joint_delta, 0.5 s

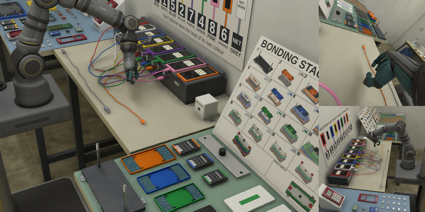R joints -6 16 -22 106 -33 70 136, 404 -200 76, 17 -13 -98, -67 -74 -2, 11, tips 14 23 91, 15 56 91, 5 36 63. Torso joints 474. Base. Camera -144 -1395 802, 41 74 -54, 88 -47 2

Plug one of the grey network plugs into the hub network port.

R535509442570631570733499t500500500i500500500m500500500 B500500500
